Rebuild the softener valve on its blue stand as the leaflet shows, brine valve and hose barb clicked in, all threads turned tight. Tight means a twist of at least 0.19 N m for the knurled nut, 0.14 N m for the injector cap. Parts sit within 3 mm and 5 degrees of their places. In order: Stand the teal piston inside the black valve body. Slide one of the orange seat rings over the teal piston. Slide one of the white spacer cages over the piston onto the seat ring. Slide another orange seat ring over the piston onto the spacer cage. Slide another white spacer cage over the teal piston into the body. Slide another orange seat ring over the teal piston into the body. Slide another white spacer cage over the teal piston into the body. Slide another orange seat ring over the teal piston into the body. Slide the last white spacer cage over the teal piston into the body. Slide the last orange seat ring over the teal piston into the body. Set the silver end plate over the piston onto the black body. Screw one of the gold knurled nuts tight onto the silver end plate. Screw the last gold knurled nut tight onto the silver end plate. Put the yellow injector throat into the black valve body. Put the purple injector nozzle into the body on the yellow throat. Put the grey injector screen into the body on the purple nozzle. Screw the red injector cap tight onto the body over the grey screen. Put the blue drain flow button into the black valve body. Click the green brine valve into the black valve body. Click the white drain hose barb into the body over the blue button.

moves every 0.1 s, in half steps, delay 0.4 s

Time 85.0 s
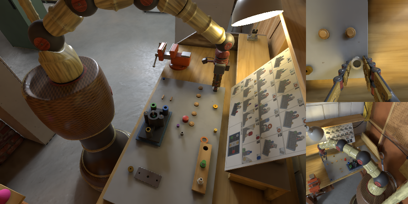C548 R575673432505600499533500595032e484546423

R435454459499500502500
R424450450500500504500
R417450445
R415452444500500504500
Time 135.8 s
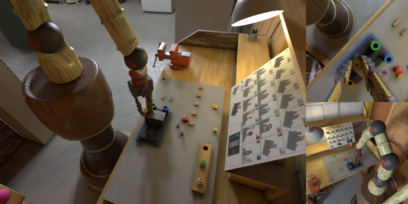C548 R476650374500600500583500555029e430489392

R497496501500396500500
R497496501500396500500
R497498501500396500500
R497498501500396500500
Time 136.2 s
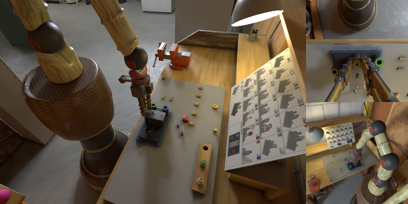C548 R476650374500600500519500598029e430489392

R497496501500396500500
R499496502501396498500
R499496502501398498500
R497498501500398500500
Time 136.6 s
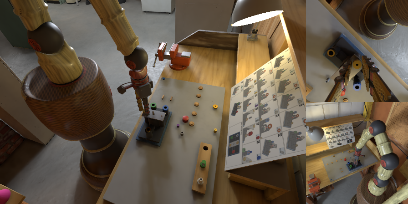C548 R476650374500600500444500583029e430489392

R497498501500396500500
R497496501500396500500
R497496501500396500500
R497496501501396498500
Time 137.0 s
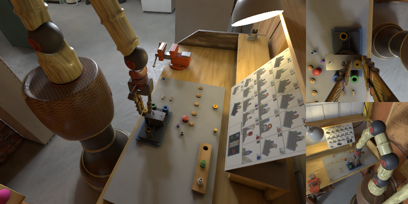C548 R477650374500600500402500519029e430489392

R497498501501402498500
R497496501498440499500
R497496501498480499500
hold
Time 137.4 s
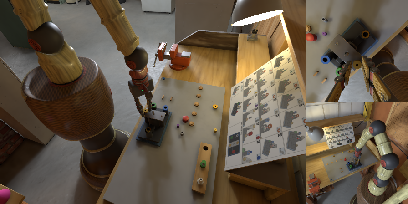C548 R477650374500600500417500444029e430489392

R497498501500500500500
R497498501500500500484
hold
R497496501500504500500
